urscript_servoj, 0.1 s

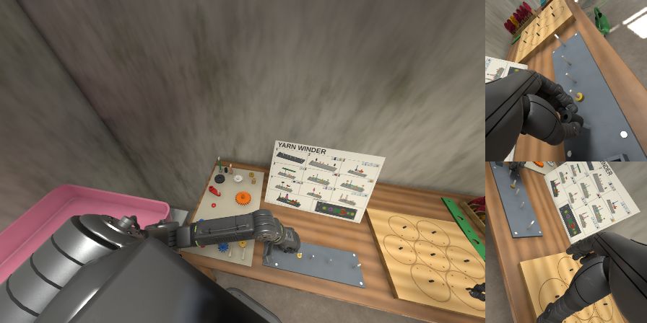R joints -29 77 23 94 111 -65 -65, 399 -462 209, 0 0 -100, 58 82 0, 81, tips 13 -10 103, 18 89 104, 3 90 105, -11 90 102, -24 88 86. L joints 13 25 -52 115 28 -63 -3, 355 -12 67, -1 -2 -100, -50 87 -1, 11, tips 13 -25 104, 20 -48 105, 5 -50 105, -9 -36 47, -18 -35 43. Torso joints 808. Base. Camera 123 37 700, 61 34 -72, 49 -87 0
servoj([-0.5117, 1.3404, 0.4002, 1.6358, 1.9446, -1.1402, -1.1415]) # right
rq_move(0) # right
set_thumb([0.013, -0.010, 0.103]) # right
set_index([0.018, 0.089, 0.104]) # right
set_middle([0.003, 0.090, 0.105]) # right
set_ring([-0.011, 0.090, 0.102]) # right
set_little([-0.024, 0.088, 0.086]) # right
servoj([0.2194, 0.4410, -0.9101, 2.0034, 0.4923, -1.1070, -0.0460]) # left
rq_move(219) # left
set_thumb([0.013, -0.025, 0.104]) # left
set_index([0.020, -0.048, 0.105]) # left
set_middle([0.005, -0.050, 0.105]) # left
set_ring([-0.009, -0.036, 0.047]) # left
set_little([-0.018, -0.035, 0.043]) # left
set_torso([0.808])
set_base([0.000, 0.000, 0.0000])

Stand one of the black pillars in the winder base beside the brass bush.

servoj([0.2141, 0.4395, -0.9143, 1.9811, 0.4888, -1.0839, -0.0549]) # left
rq_move(255) # left
set_thumb([0.013, -0.032, 0.102]) # left
set_index([0.020, -0.046, 0.104]) # left
set_middle([0.005, -0.046, 0.103]) # left
set_base([0.000, 0.000, 0.0001])
